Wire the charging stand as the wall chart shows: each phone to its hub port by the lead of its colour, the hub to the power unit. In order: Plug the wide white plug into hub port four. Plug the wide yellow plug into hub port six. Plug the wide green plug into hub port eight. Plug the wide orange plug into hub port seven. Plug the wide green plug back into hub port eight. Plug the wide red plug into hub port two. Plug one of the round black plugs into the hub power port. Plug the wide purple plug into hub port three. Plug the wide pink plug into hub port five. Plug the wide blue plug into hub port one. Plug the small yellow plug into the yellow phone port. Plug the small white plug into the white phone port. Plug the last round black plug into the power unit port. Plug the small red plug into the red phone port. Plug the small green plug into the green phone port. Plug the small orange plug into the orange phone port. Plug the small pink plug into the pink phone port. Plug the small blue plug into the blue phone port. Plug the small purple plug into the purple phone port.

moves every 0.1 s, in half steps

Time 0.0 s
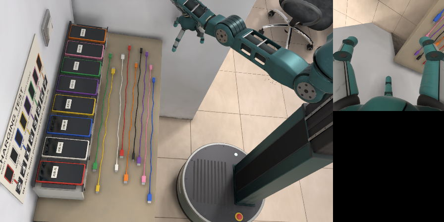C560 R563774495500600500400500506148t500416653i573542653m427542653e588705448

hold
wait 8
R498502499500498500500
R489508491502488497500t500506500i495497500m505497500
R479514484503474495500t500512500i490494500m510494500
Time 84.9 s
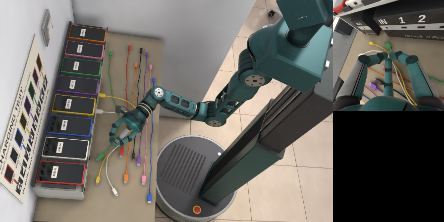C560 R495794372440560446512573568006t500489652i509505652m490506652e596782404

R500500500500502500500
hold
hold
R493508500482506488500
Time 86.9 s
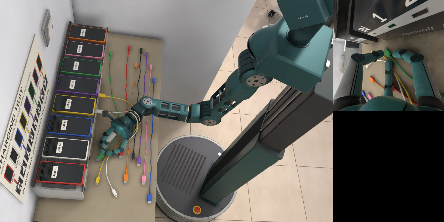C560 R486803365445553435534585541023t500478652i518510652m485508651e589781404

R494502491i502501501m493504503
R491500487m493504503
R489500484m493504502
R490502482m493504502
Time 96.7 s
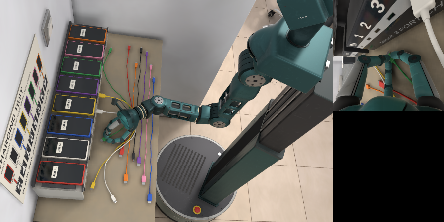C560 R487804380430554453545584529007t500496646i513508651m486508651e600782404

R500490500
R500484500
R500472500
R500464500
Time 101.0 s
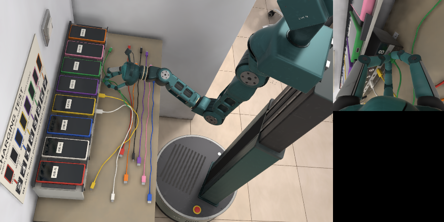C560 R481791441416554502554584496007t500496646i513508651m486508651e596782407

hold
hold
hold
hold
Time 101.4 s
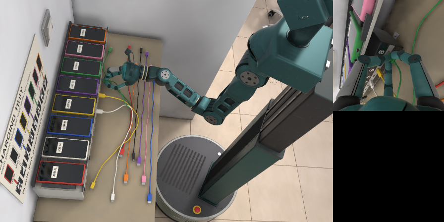C560 R481791441416554502554584496007t500496646i513508651m486508651e596782407

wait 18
R493500500
hold
R490500501
R488502500
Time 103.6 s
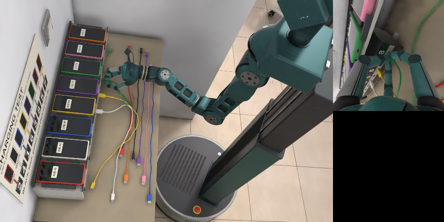C560 R481791441416554502554584496006t500496646i513507651m486508651e596782407

R486502500
R484502499
R481502500
R478502500
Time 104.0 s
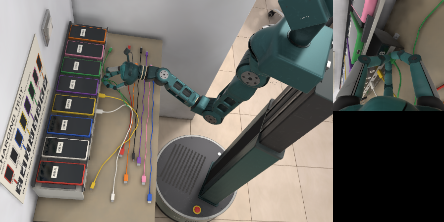C560 R480791441416554502554584496006t500496646i513507651m486508651e595782408

R478502500
R481504500
hold
hold
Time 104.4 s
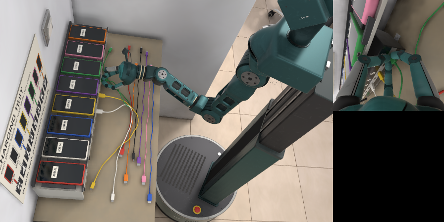C560 R478791441416555502554584496006t500496646i513507651m486508651e594782408

R493502500
R497502498
R497502498
hold
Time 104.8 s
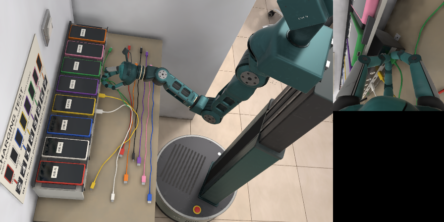C560 R479791441416554503554584496006t500496646i513507651m487508651e594782408

hold
hold
R498502499t500496502i489494494m511493494
Rt500489505i497499499m503498499
R500502500t500484506i504502501m497502501
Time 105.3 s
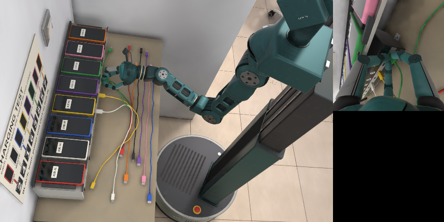C560 R479791441416554502554584496010t500492648i514508651m486508651e594782408

Ri505503501m495503501
R498500499t500489503i505503501
R501494498t500489504m497502501
R503488499t500488504i501500500m499500500
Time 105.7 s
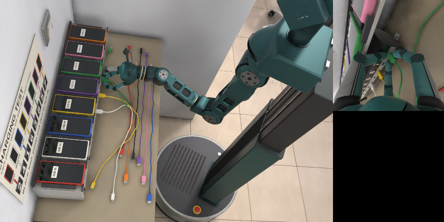C560 R479791441416554502554584496022t500485650i519511652m482511652e595782408

R507484500t500488504
R510478499t500489504
R513478499t500490504
R512482500t500495502
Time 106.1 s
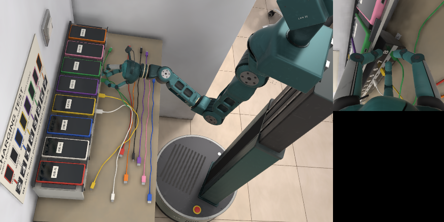C560 R482787441416554502554584496030t500473654i519511652m482511652e596782407

R509490501t500504499
Rt500507498
hold
hold
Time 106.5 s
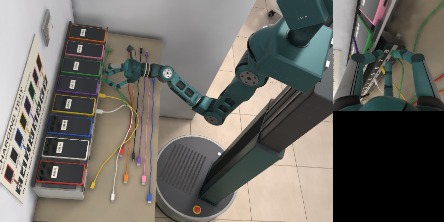C560 R483786441416554502554584496026t500478653i519511652m482511652e597782407

hold
R515498476500490500500t500506499i496498500m504498500
R532496450497478501500t500505500i491495500m508495500
R547496423498466499500t500505500
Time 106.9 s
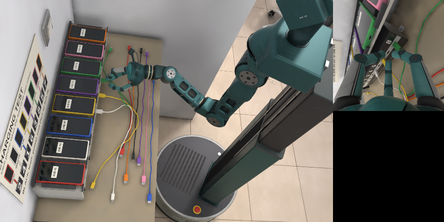C560 R487785434416554493554584500016t500483652i514508653m486508652e600782405

R553496403498458499500t500504500i496498500m504498500
R553496392497450501500t500505500i497498500m503498500
R550498389499446502500t500506497i493496496m507496496
R546502387499442502500t500501500i499499500m501499500
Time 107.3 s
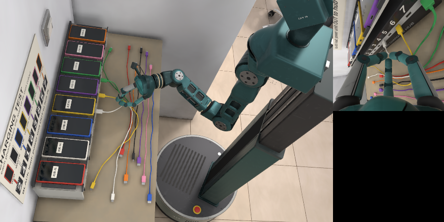C560 R499785410424554464550584520003t500489651i508505651m492505651e606782401

R541506384499438502500t500503499i495497498m504497498
R538508386498436503500t500507497i491495495m509495495
R534512389498436503500t500499500i499500500m500500501
R526518393498436503500t500498502i503502502m497502502
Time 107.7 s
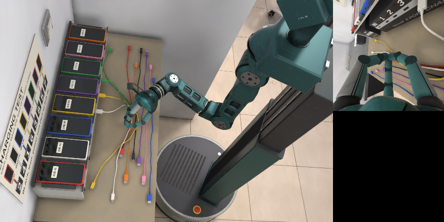C560 R507787385446552434535585539001t500490651i507504651m493504651e604782402

R519522396498434503500t500498502
R509528397499434502500
R501532398502436501500
R494532406504442500500
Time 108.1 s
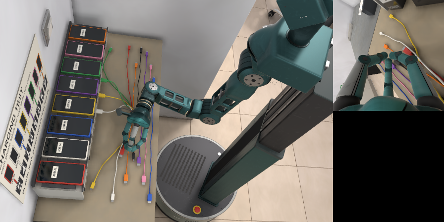C560 R510793363481552417512586550006t500489653i509505653m490506653e591782406

R489532417504452500500
R491534437504472500500
R497532457502490501500
R500520478
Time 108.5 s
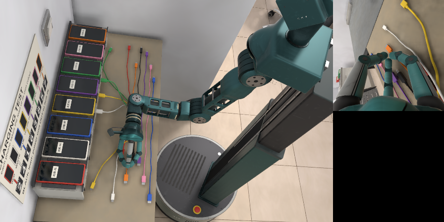C560 R510800351496553415503585553006t500489653i509505653m490506653e578779405

R500506493500500500500
hold
hold
R496502488500498500500t500498500i502501500m498501500
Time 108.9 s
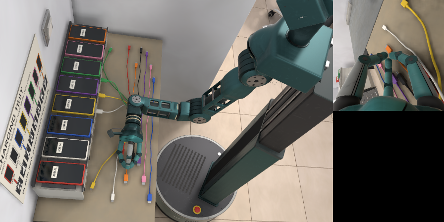C560 R509800351496553416503585553006t500489653i509505653m490506653e578779405

R494502477500496500500t500492500i507504500m493504500
R494500472500494500500t500490500i508505500m492505500
R498498473
R500498474500498500500
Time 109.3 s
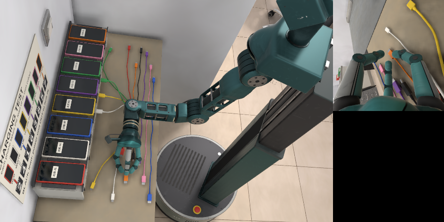C560 R509800345499553415501585553024t500479653i517510653m483510652e575778403

R501500477t500499500
R499504483
R499508487
R500512493
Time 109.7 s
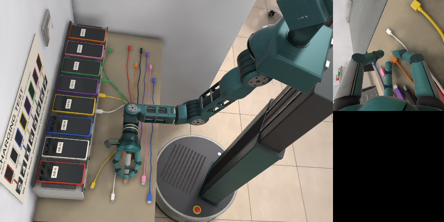C560 R508801341499553415501585553025t500479653i518510653m482510653e575778402

R499514497
R500512500
R500512500
R500512500
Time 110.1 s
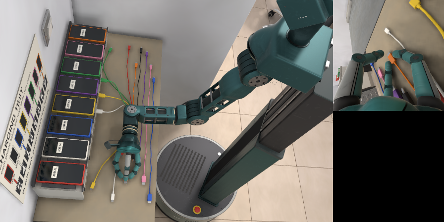C560 R508803341499553415501585553024t500479653i517510652m483510652e575778402

R500514500
R501514498
Ri502501501
hold
Ri503502501m497502502
Rt500503500i500500501m500500501
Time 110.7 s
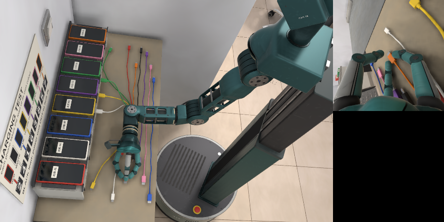C560 R508804341498553415500585553022t500479653i516509652m484509652e574778402

R501514498t500506500i497498501m502499501
Rm503498501
R499516497t500506500i502501501m498501501
R499516497t500502499i498499499m502499499
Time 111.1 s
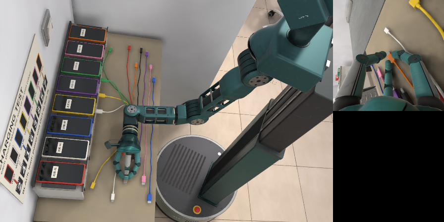C560 R508804341498552415500585552015t500486653i514508652m486508652e574778402

R499518497t500505497i492495496m507496496
Rt500509494i486492492m513492492
R501518498t500510494i483490490m516491491
hold
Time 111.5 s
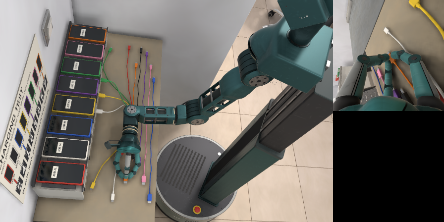C560 R508804341498553415501585553007t500495647i513508651m487508651e574778402

hold
hold
R499512497
R499508497
R501502498t500499500
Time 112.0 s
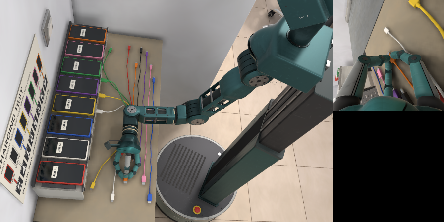C560 R508804341499553415501585553006t500497646i513508651m486508651e574778402

R501498498
R501492498
R500486500500500500500
R500472500
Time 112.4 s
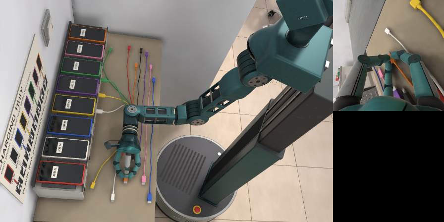C560 R508802341499554416501584554007t500496646i513508651m486508651e575778402

R500464500
R500474500
R500490500
hold
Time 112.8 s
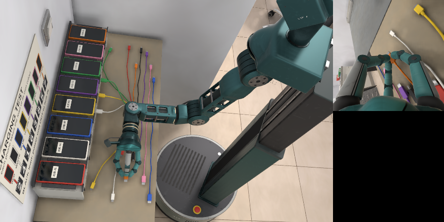C560 R508797341499554416501584554007t500496646i513508651m486508651e575778402

hold
hold
hold
R497484515499508502500
R494464534498518503500
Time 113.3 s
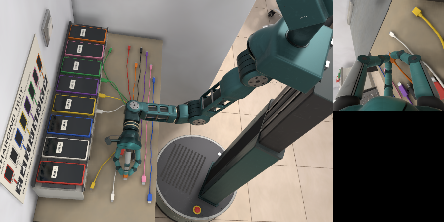C560 R508795343495553416503585553007t500496646i513508651m486508651e576778402

R490444556498532503500
R487434572497542505500
R483434586495550504500
R480444594496554502500
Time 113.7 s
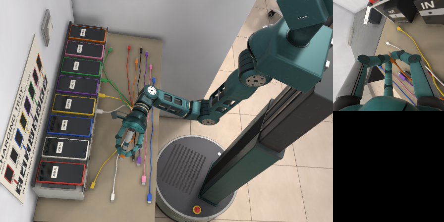C560 R504782359467551420517586548007t500496646i513508651m486508651e588781405

R483460601497558501500
R486476607497558501500
R490490612498556499500
R491500613499556497500
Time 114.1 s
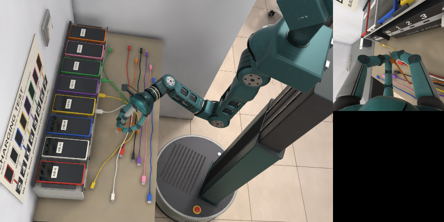C560 R500777383438550440535587536007t500496646i513508651m486508651e601782404

R490508612499556497500
R490514612499556497500
R485520612500556496500
R482524610500556496500
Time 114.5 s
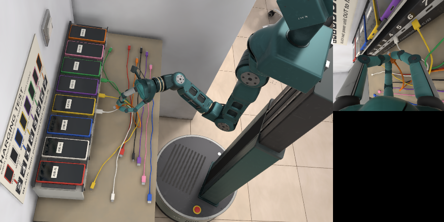C560 R497779408420551469548586518007t500496646i513508651m486508651e608782401

R474532607500554496500
R468540601502554497500
R468540586504546498500
R471538564504536498500
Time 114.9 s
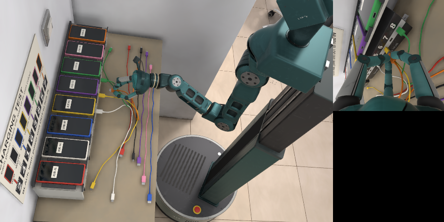C560 R491787428415553498553585500007t500496646i513508651m486508651e608782401

R467534536501522498500
R465528513
R477518502
hold
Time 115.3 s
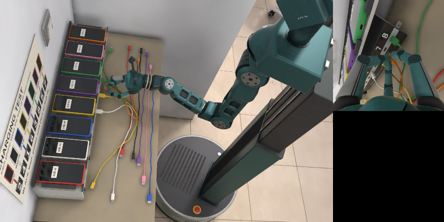C560 R485792432416553504553585497007t500496646i513508651m486508651e604782403

Rt500501501m516491491
hold
Rt500501500
Rt500501500i483490491m517490491
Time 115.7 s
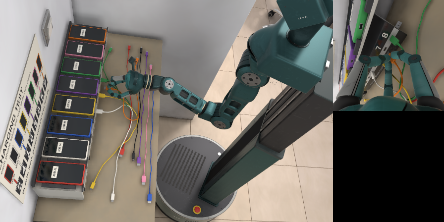C560 R485791432416553504553585497006t500497646i513508651m486508651e604782403

hold
Rt500501500
Rt500501499i482490489
R492500502t500502499m518490490
R483498501
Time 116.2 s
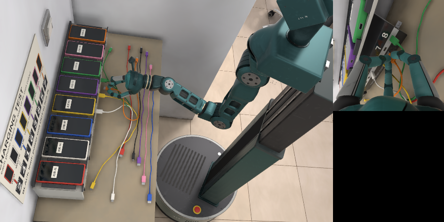C560 R485792432416554504553584497005t500498646i513507652m486508652e603782403

R481498500t500501500
R486500500
R492500502
R494498501
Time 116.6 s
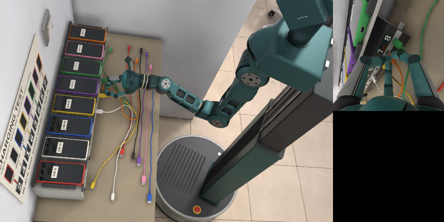C560 R482791432416554504553584497004t500499646i513507652m486508652e601782404

R494500501i482490490
R493500500
R493500500t500499501m517490490
R493500500i483490490
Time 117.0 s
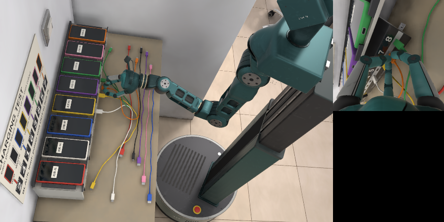C560 R481791432416553504553584497005t500499646i513507652m486508652e600782404

Rm517490491
Ri484490491
Rt500499500i484491491m516491491
Rm516491492
Rt500499501i485491492m515491492
